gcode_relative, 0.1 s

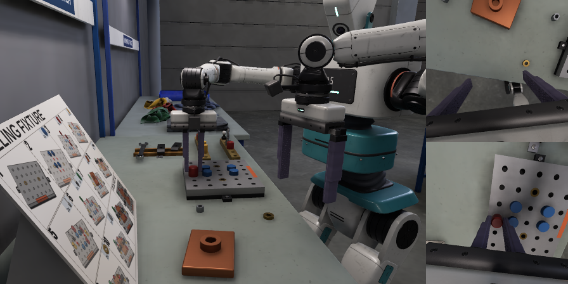R 539 -107 59, 0 0 -100, -95 31 0, 28. L 451 272 128, 0 0 -100, 0 -100 0, 128. Base. Camera 895 758 372, -42 -87 -25, -90 43 2

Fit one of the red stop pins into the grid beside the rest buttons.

T1 G91 G1 X0.0 Y0.0 Z0.0 A0.0 B0.0 C0.0 S39.2
